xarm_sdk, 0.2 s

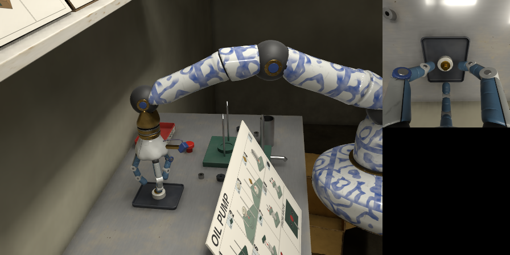R 630 251 57, 0 1 -100, 32 95 1, 53, tips 0 -34 146, 30 17 146, -30 17 146. Base. Camera 116 1060 721, 38 -80 -47, -92 -40 -8
arm.set_servo_cartesian([629.8, 250.5, 57.0, 179.5, -0.2, 161.4])
arm.set_gripper_position(315)
arm.move_thumb(0.0, -34.2, 146.4)
arm.move_index(29.9, 17.3, 146.5)
arm.move_middle(-29.8, 17.1, 146.3)
base.move(0.0, 0.0, 0.0)

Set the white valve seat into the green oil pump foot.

arm.set_servo_cartesian([628.4, 247.8, 46.9, 179.5, -0.2, 161.4])
arm.set_gripper_position(314)
arm.move_index(29.4, 16.8, 146.4)
arm.move_middle(-29.4, 17.0, 146.2)
base.move(0.0, 0.1, 0.0)
